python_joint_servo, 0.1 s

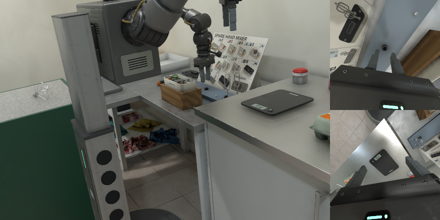R joints 152 37 -122 130 -66 42 -155, 381 -259 399, 0 0 -100, 46 89 0, 110. L joints 98 16 -121 93 -61 7 -89, 537 156 80, -1 0 -100, -97 -25 1, 32. Torso joints 776. Base. Camera -366 -1213 568, 40 84 -36, 88 -47 -12
right.servo_j([2.654, 0.641, -2.134, 2.267, -1.155, 0.730, -2.704])
right.gripper.move(0.110)
left.servo_j([1.705, 0.283, -2.111, 1.619, -1.065, 0.115, -1.557])
left.gripper.move(0.032)
torso.move(0.776)
base.move(0.000, 0.000, 0.000)

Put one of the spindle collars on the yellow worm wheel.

left.servo_j([1.697, 0.282, -2.114, 1.620, -1.058, 0.094, -1.552])
